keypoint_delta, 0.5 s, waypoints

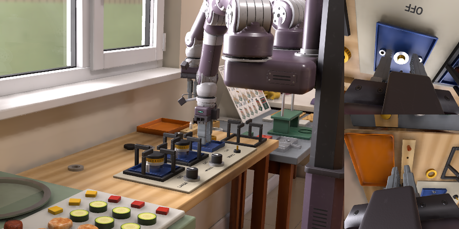R 94 373 2146, 0 100 -1, 96 0 -27, 12. L 130 479 1872, 0 100 -1, -42 0 -91, 40. Base. Camera 514, 1 21 98, 100 -3 0

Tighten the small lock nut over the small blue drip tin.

R500500500 L500500501561500505439500493 B500500500
